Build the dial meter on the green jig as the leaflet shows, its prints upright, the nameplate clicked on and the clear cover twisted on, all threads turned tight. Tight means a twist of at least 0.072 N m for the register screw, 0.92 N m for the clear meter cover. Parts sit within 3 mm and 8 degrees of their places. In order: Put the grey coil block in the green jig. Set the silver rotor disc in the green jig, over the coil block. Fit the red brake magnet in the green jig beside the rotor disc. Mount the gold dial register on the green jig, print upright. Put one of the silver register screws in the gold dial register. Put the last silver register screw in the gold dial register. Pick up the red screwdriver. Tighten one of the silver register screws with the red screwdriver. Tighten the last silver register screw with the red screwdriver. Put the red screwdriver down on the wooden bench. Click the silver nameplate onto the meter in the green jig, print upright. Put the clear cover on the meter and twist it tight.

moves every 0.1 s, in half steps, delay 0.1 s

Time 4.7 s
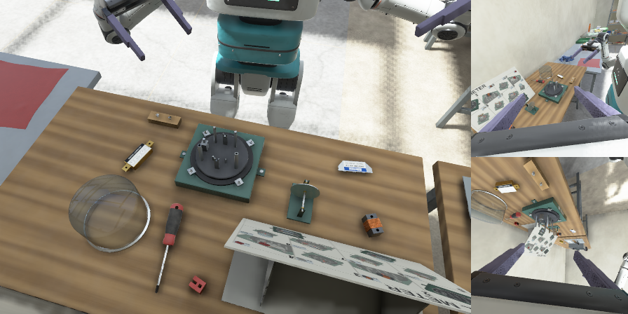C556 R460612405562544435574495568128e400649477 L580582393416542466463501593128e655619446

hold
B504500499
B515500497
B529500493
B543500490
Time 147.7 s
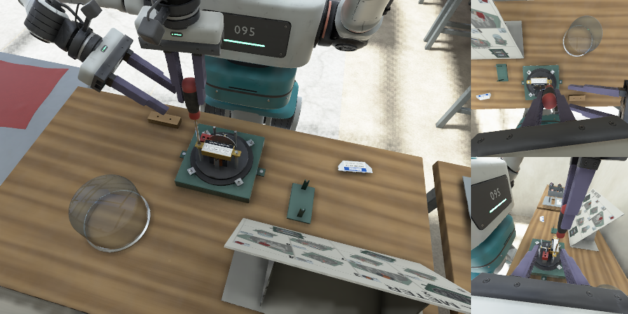C556 R467619367580556479475500403056e376598444 L480607356500600500406500535029e554547363

L500506497500622500500
L500506497500622500500e498528470
L498506499500620500500
L500506500500620500500
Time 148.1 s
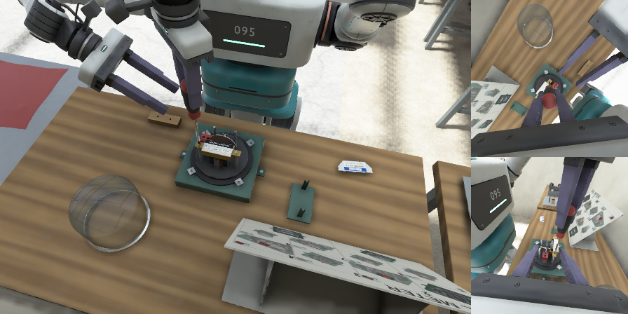C556 R467619366580556479475500403056e376598444 L480607356500600500469500595029e554554357

L500506500500620500500
L501506498500620500500
L501506498500620500500e495526483
L500506500500620500500e499508494
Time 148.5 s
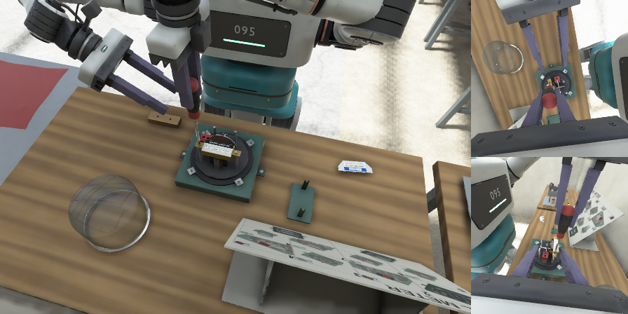C556 R467619367580556479475500403056e376598444 L480607356500600500554500584029e552560352

L500506500500622500500e500502497
L500506500500622500500e501502498
L500506500500612500500e500502500
L500496500500570500500e501492506
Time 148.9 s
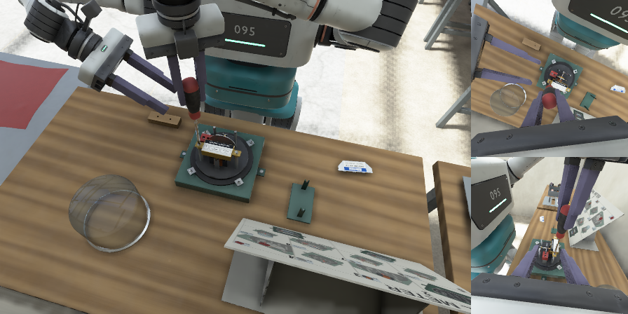C556 R467619367580556480475500403056e376598444 L480607356500600500599500510029e553560352

L498488499500518500500
L498486499500456500500e502476517
L500494500498406499500e505470522
L500498500500386500500
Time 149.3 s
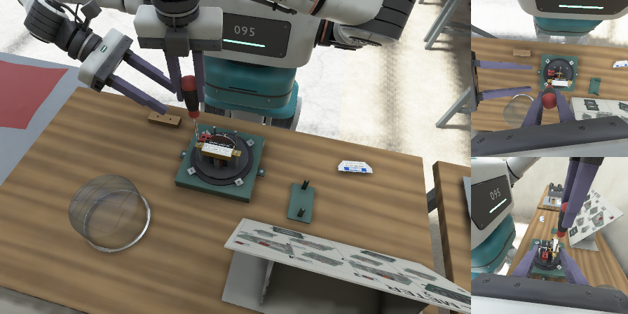C556 R467619366580556480475500403056e376598444 L480605356500600500599500515029e553555356

L500500500500382500500
L501500498500380500500e506470528
L500500500500382500500
L498500499499382502500
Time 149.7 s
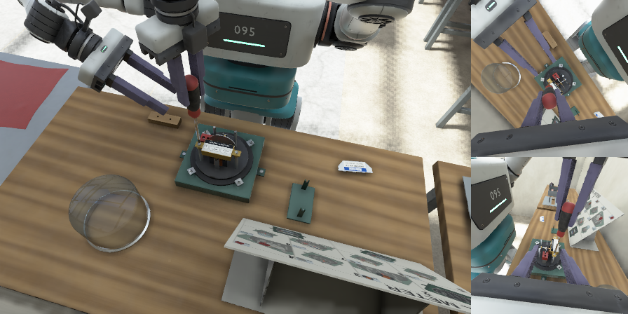C556 R467619366580556480475500403056e376598444 L480605356500600500550500586029e554550361

L498500499500380500500e502470532
L501500498500380500500
L501498498498382499500
L502500501498382499500
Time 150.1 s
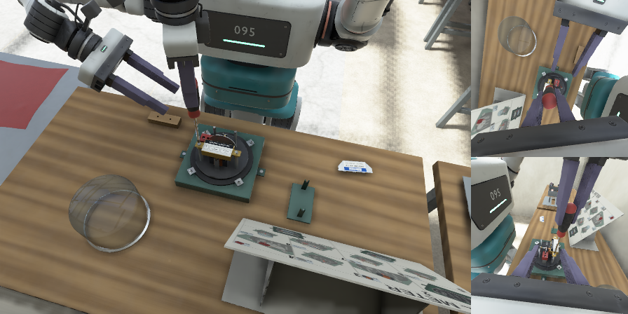C556 R467619366580556480475500403056e376598444 L480606355500600500464500593029e554544368

L502500501500382500500
L500500500500382500500
L501500498500380500500
L502500501498380499500
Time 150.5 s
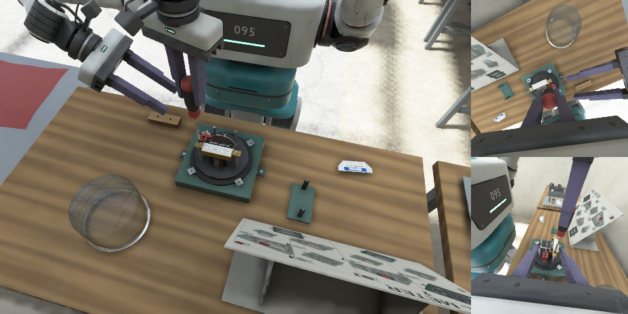C556 R467619366580556480475500403056e376598444 L480606355500600500405500530029e553539375

L502500501498382499500e492484532
L500500500500382500500e496492515
L500502500500382500500e499496507
L502502501500380500500e499498504
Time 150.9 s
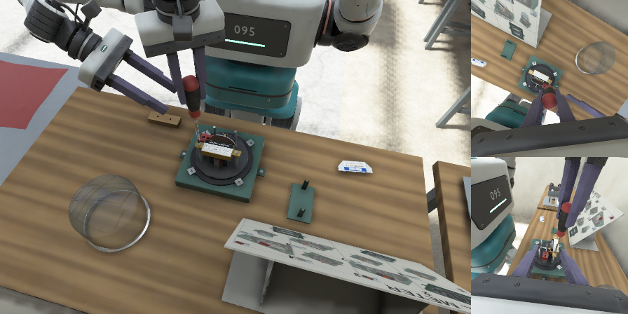C556 R467619366580556480475500403056e376598444 L480606355500600500417500445029e551537380

L500500503500384500500e496496512
L500498500500406500500e497498508
L500498500500432500500
L500500500500464500500
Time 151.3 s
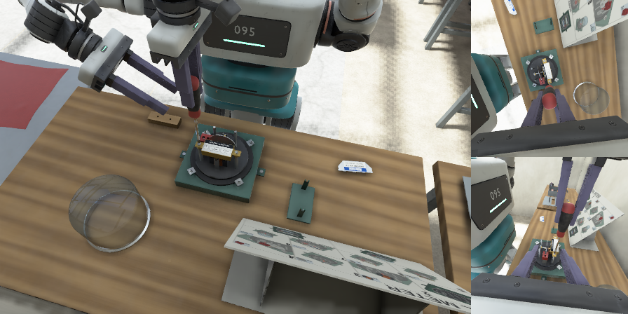C556 R467619366580556480475500403056e376598444 L480606356500600500479500402029e551536382

L500500500500488500500
hold
hold
L500508500
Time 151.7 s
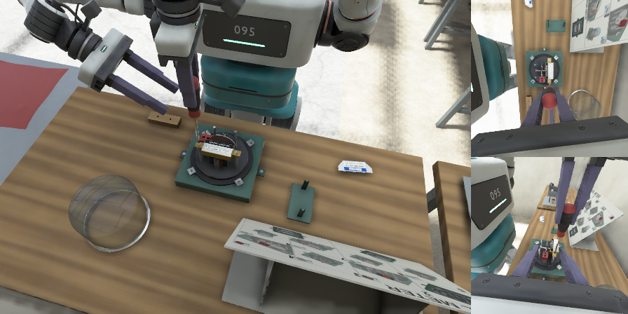C556 R467619366580556480475500403056e376598444 L480606356500600500489500401029e551536382

L502514501500504500500
L501510498500526500500
L501506498500552500500
L501506498501578498500
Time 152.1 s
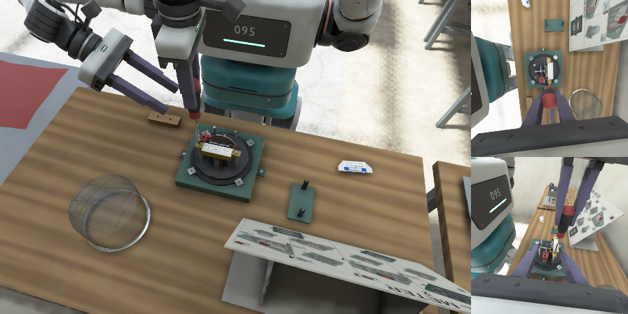C556 R467619367580556479475500403056e376598444 L480607356500600500476500403029e552537380

L501506498500596500500
L501506498500604500500
L501506498500606500500
L500506497500606500500
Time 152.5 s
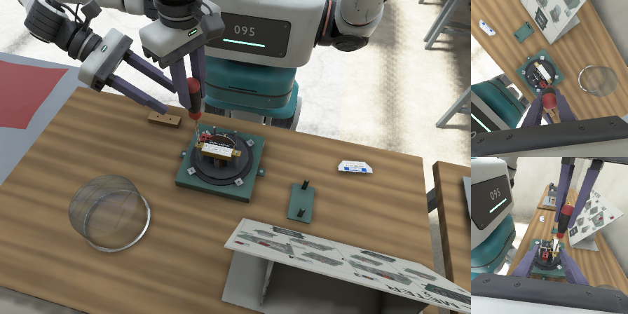C556 R467619367580556479475500403056e376598444 L480607356500600500419500441029e554541371

L500506497500608500500
L498506499500608500500
L498506499500606500500
L500506500500606500500e500524472
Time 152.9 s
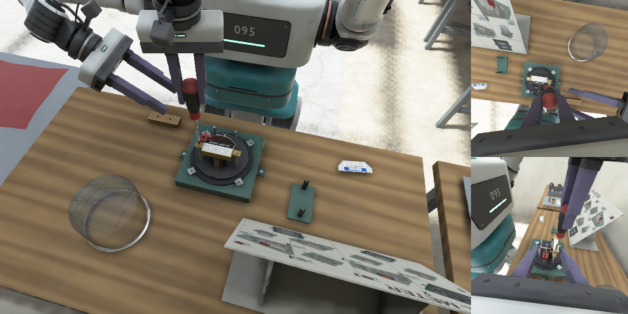C556 R467619366580556479475500403056e376598444 L480607356500600500401500517029e555547363

L501506498500606500500
L501506498500606500500
L500506497500608500500
L498506499500608500500
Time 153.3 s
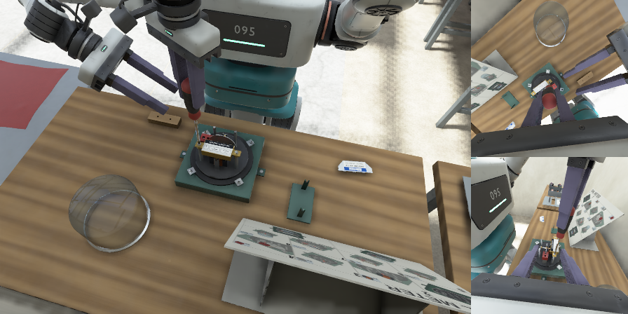C556 R467619367580556479475500403056e376598444 L480607356500600500442500582029e554552358

L498506499500606500500e495524481
L500506500500606500500
L500506500500606500500
L500506500500608500500
